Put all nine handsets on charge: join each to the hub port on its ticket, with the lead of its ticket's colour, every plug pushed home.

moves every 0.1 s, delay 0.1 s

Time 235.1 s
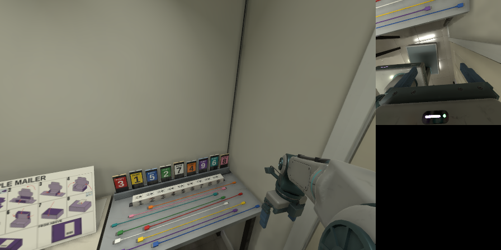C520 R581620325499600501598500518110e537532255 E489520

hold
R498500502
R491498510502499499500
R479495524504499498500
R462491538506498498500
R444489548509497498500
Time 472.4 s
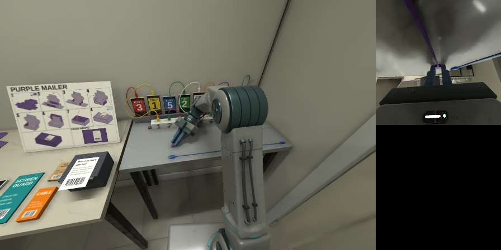C538 R484613357444565448568500426014e528536310 E498538

hold
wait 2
R502492500503499499500
R504483501505497498500
R509476502509496497500
R515475504511494496500
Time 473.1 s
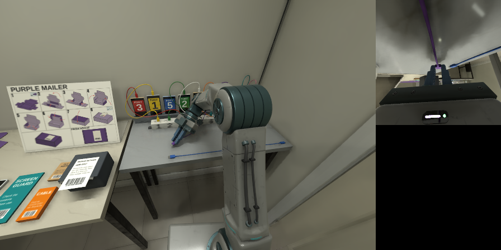C538 R487607357448571452571504429014e528534306 E498538

R524474506514493496500
R531476508515492495500
R536480509516492494500
R538483510517491494500
R541486511517491494500
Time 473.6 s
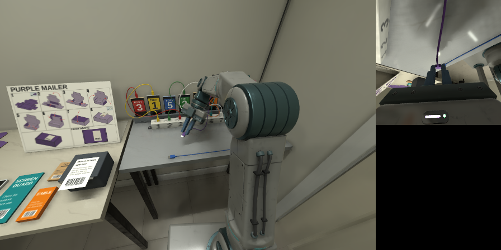C538 R501597361460585466580514441014e532530296 E498538

R543487511517492494500
R544489511517492494500
R544491512517491494500
R545493512517491494500
R547494512517492493500
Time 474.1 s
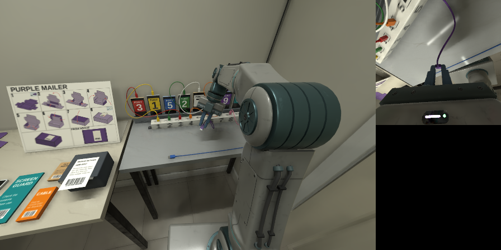C538 R526591367474596490590521461014e536527287 E498538

R548495512517492494500
R547496512517492494500
R547496513517492494500
R547495513517492493500
R547496514517492494500
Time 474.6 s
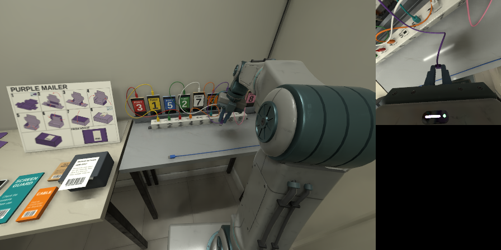C538 R548589373483598513596519479014e539525280 E498538

R547497514517491494500
R546498515517491494500
R545498516517492494500
R544498517517492494500
R543500519517492494500
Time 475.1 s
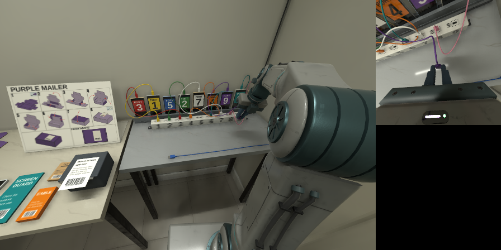C538 R571588380489591539599513498014e541525278 E498538

R540503522517492494500
R535506526517492494500
R521512535515493495500
R507518542512495496500
R497518544508496497500
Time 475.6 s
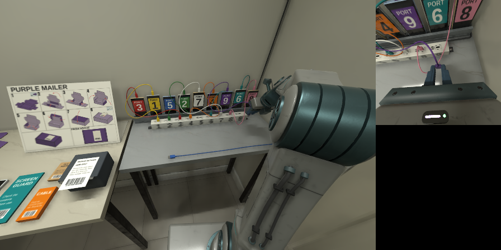C538 R585592395491579561599502513014e546527287 E498538

R494514538505498499500
R494509530503499500500
R494506522
R497503512
hold
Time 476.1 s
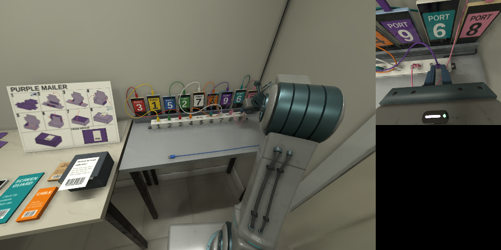C538 R583597409491576564599500515014e548531297 E498538

R499500500
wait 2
R500500501
R499501502
R499503503
R499503503
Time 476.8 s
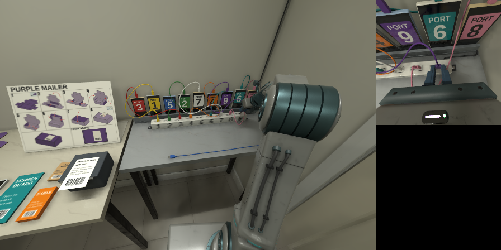C538 R583597410491576564599500515014e548531298 E498538

R499503504
R499502504
R499503503
R500504501
R500506500
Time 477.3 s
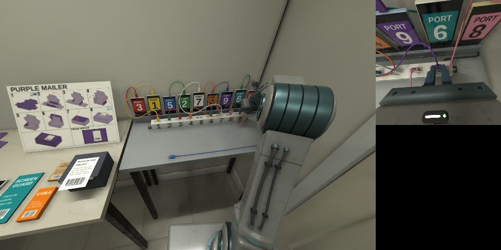C538 R582599412490576564599500515014e548532300 E498538

R500507501499500500500
R499507501
R499510502498500500500
R500510502
R500512502498500500500
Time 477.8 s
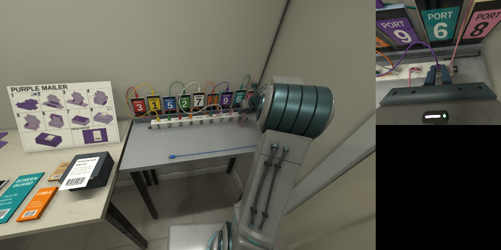C538 R582600412491576564599499515014e549532301 E498538

R500513502
R499515502497500500500e497504509
R499514502
R499516502497500500500
R499517502
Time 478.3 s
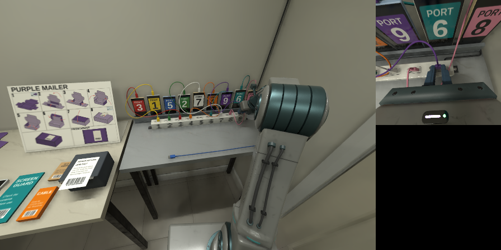C538 R582602413491576564599499515014e548532302 E498538

R500501501500500500500
hold
hold
hold
hold
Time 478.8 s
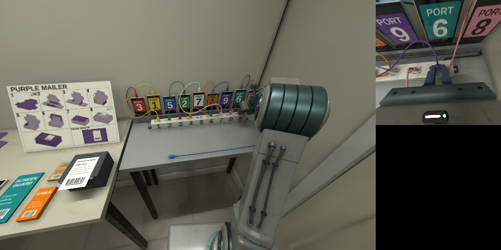C538 R582602412491576564599499515014e548532301 E498538

hold
R500500500
hold
R501500499
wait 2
R500500499499500500517
hold
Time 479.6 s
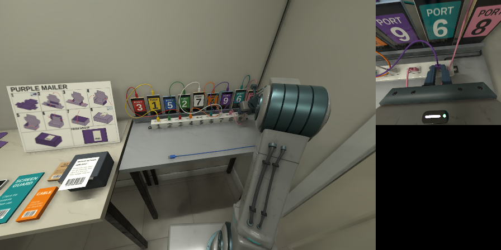C538 R582602412491576564599499515016e548532301 E498538

hold
R500499500
R501498496
R502494489500499499500
R504490480498497497500
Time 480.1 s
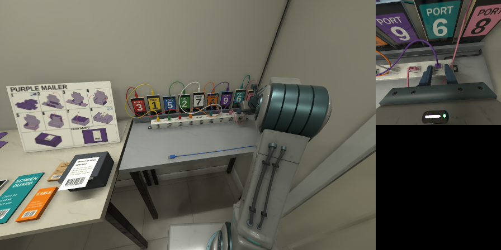C538 R583601410491576564599499515031e548531299 E498538

R505485473496494494500
R505483470494492492500
R505482471493489490500
R505484474491488489500
R506486477491487488500
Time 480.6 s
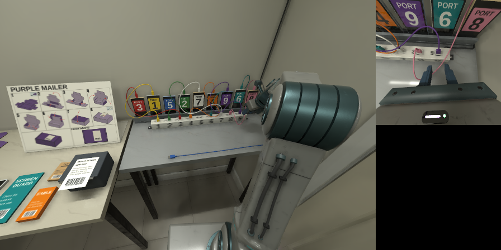C538 R585592395494585553593486533031e546528290 E498538

R506488478491487488500
R508491479491487488500
R509493480491488488503
R510494481491488488500
R511495482491487488500
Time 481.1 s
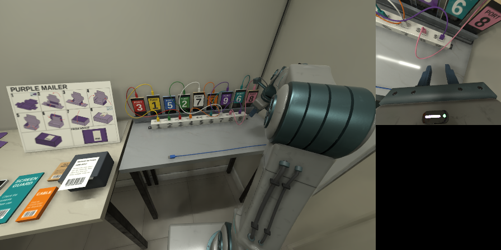C538 R589588385502592540581475553034e545527287 E498538

R512497482491487488500
R512498482491487488500
R512499482491487488500
R512499482491487488500
R513500482491488488500
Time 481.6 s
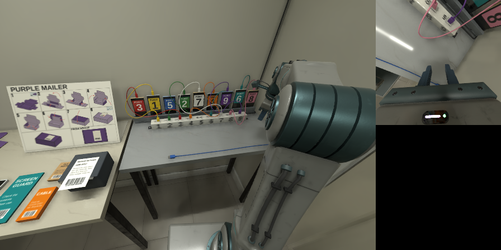C538 R595587376514595527560470574034e544526285 E498538

R513500483491488488500
R513501484491487488500
R513501484491487488500
R513501483491487488500
R513502484491488488500
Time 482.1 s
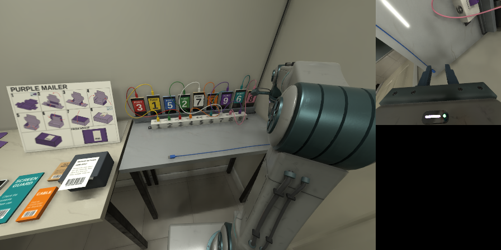C538 R602588367529594516535474590034e543526282 E498538

R513503484491488488500
R513504485491487488500
R513505486492487488500
R513507487492487488500
R512510489491488488500
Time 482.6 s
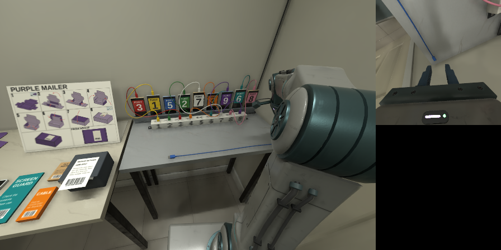C538 R608590360545589511510483598034e542525277 E498538

R511514491491488488500
R511520495491488489500
R512526498493489490500
R512530501494491491500
R511528501496493494500
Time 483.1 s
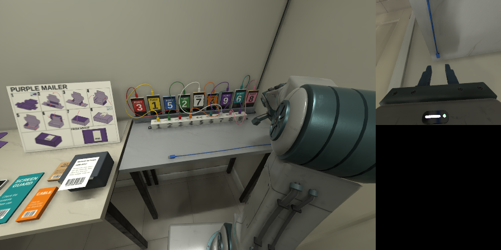C538 R614601358559580509488497599034e542525279 E498538

R509523501497496497500
R507515500
hold
hold
hold
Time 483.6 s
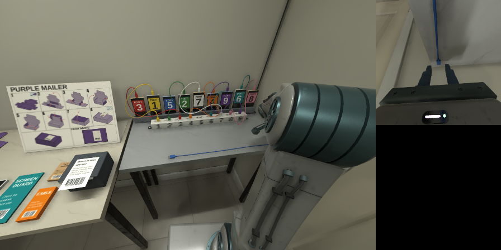C538 R617608358561579509485500599034e543526283 E498538

R500500500
R501501500500500500485
R506506502501500500500
R512511503
R512512502
R508509501
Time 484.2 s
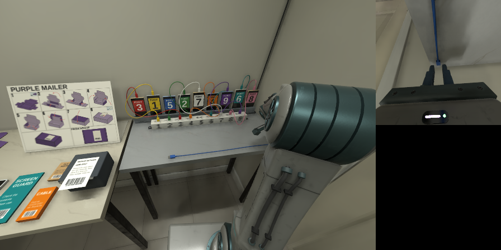C538 R620611359561579510485500599019e544527286 E498538

R503507500
R501506501
R500504500
R499502500
hold
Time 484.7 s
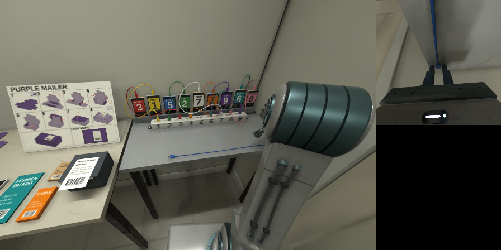C538 R621614359561579510485500599019e544527288 E498538

hold
R500500500500500500481
hold
hold
hold
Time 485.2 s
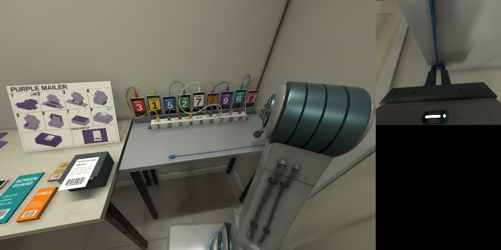C538 R621614359561579510485500599011e544527288 E498538

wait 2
R498492501502502502500
R495483501504504504500
R489473502505506507500
R482469504506508509500
R471465507508510511500
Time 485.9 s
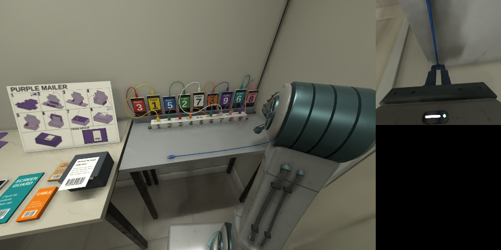C538 R618606360556582511491493599011e544526283 E498538

R463464508509511512500
R457464509509511513500
R455465510509511513500
R452467510509511513500
R451468510509511513500
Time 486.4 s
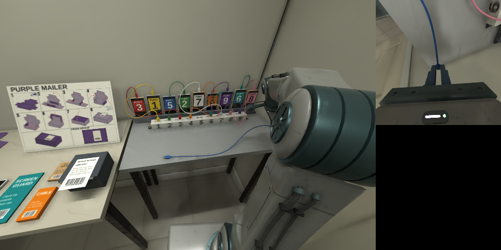C538 R598588364540590515513478597011e541524275 E498538

R451470511508510513500
R450470511508510512500
R449471511508510512500
R449471511509510512500
R449473511509510512500
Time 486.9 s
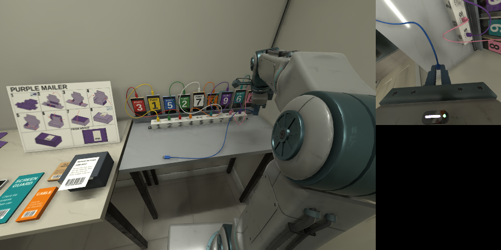C538 R573573370524594524536469588011e539524271 E498538

R448473511509510512500
R448473511508510512500
R448474512508510512500
R448475512508510512500
R447475511509510512500
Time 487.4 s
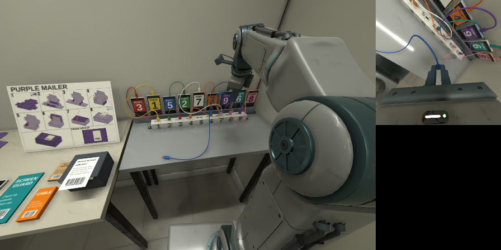C538 R547559376510593535557466575011e537524270 E498538

R447475511509510512500
R447475512509510512500
R447476513508509512500
R446477513509509512500
R446478513509510512500
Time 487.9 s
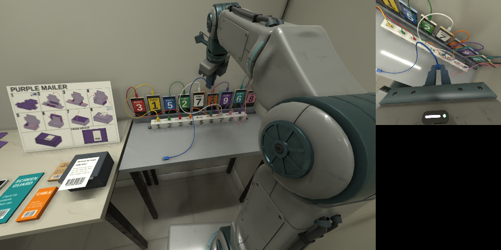C538 R520547382499588548576469558011e535524273 E498538

R446479513509511513500
R446481514509511513500
R445482514510510513500
R445486516510510513500
R446491517510511513500
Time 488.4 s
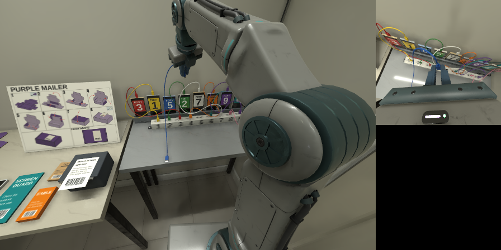C538 R490536390490576564591481536011e530525280 E498538

R448501519510511513500
R453511520510511513500
R467529520508508510500
R482543520505506507500
R494551521504504505500
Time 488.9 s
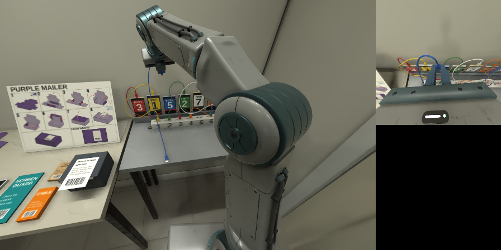C538 R470543399489565575598494520011e524527285 E498538

R497551522503503504500
R498546521502502503500
R499538521501502502500
R500529519
R500520515
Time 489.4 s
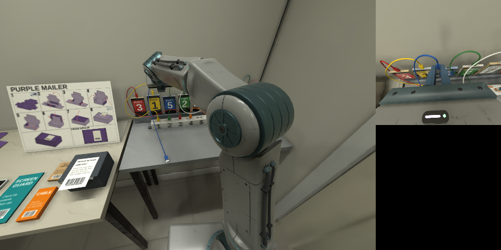C538 R469565410489561578599499515011e522529291 E498538

R505511510
R510504505
R513500502
R513499502
R512500502
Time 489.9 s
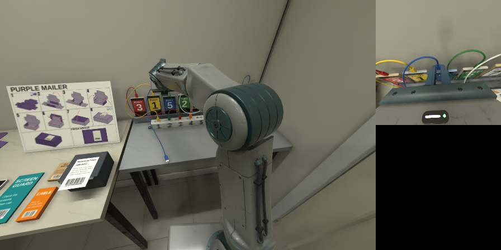C538 R472569414489561578599499515011e522529292 E498538

R510500501
R506499500
R504499501
hold
hold
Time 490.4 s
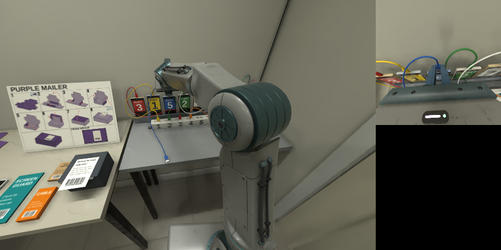C538 R476569414489561578599499515011e524529292 E498538

hold
R500501500
R500502499500500501500
R500503499
R500502499
R500504499
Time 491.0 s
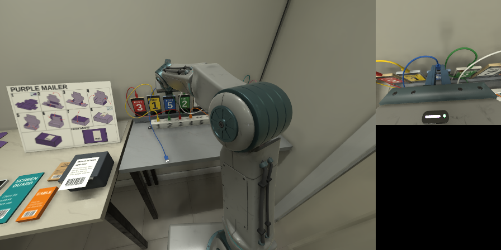C538 R476570414488561578599500515011e524529292 E498538

R500505499
R500506500
R500506501
R500508501499500500500
R500509502
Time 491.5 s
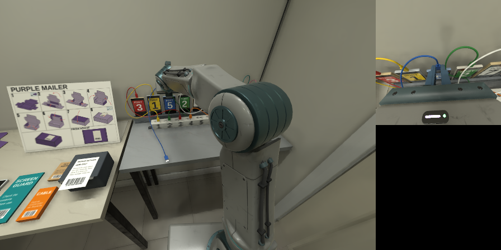C538 R476572414488560579599500515011e524529292 E498538

R500511502498500500500
R500513503
R500515503497500499500
R500516504
R500516503496500499500
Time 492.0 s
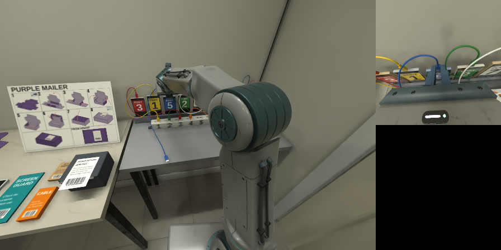C538 R476573415488560579599500515011e523529292 E498538

R500518504
R500501502500500500500
hold
R500501501
hold
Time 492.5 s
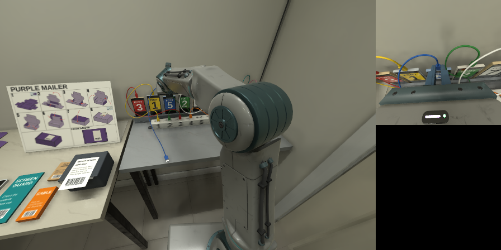C538 R476573414487560579599500515011e524529292 E498538

hold
hold
R500501500
hold
R500500499
hold
hold
R500500500499500500517
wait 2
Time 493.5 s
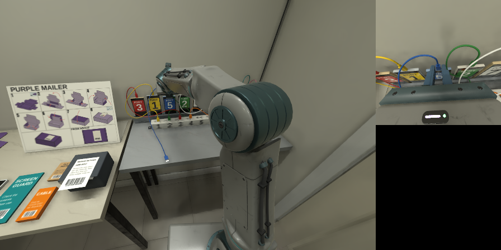C538 R476573414487561579599501515028e524529291 E498538

hold
R501499495
R502496487
R504493477497500499500
R506491468494499498500
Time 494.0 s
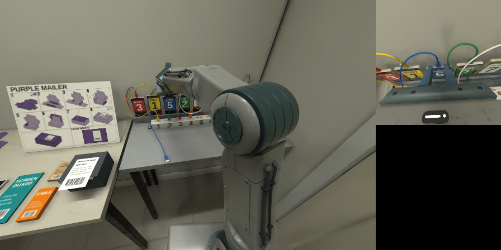C538 R476572409488562578599500515028e525527288 E498538

R507492461490499496500
R508493454486498495500
R506496453483498495500
R506499456481497495500
R503502461481497494500
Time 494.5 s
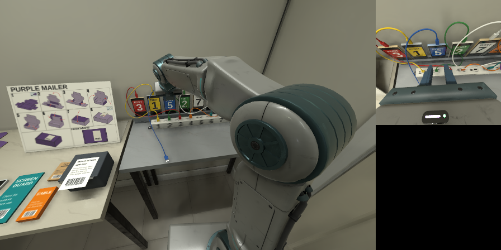C538 R480569388490579561598497519028e529525277 E498538

R501505466481498494500
R499507469481498494509
R498509472480498494500
R497511475480497494500
R496511476481498494500
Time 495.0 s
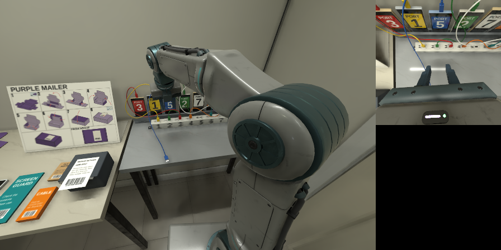C538 R479573371498596528597495525037e528526281 E498538

R495512478481498495500
R494513479481498495500
R495514480481497494500
R495514480481497494500
R495514481482498494500
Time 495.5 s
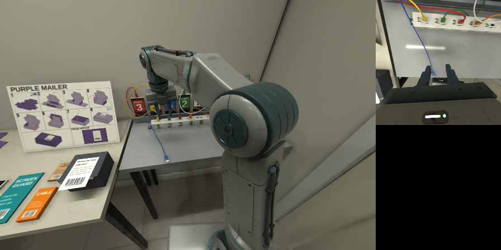C538 R477579361506600499595495531037e523529291 E498538

R494515481482498495500
R495516481481498495500
R496516481481498494500
R496518482481497494500
R496519482482497495500
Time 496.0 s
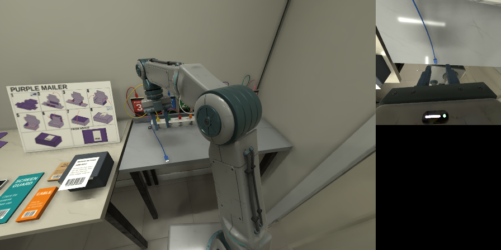C538 R474587352516593468593496536037e517534301 E498538

R499523484482498495500
R501527485482498494500
R503531487484498495500
R505532488487498496500
R506528489492499498500
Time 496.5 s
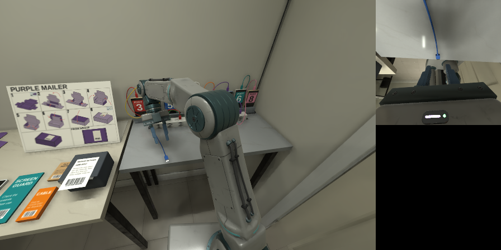C538 R474601345525579444592499540037e513539310 E498538

R504523491496500499500
R503514493
R501507497500500500500
hold
hold
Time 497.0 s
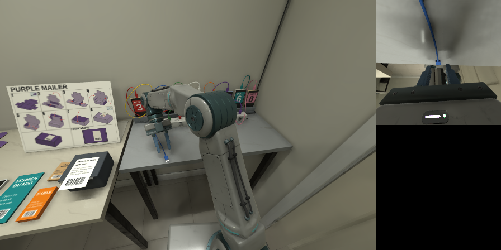C538 R475608342526577441592500540037e513540311 E498538

hold
R504505493500501500485
R506510486500502500500
R506510486
R503508493
R501507498
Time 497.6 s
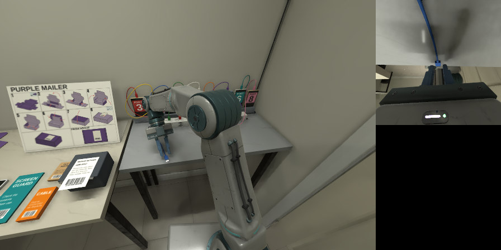C538 R477611338525577441592500539022e514538308 E498538

R501506499
R500504499
R500502500
hold
R500500500501500500478
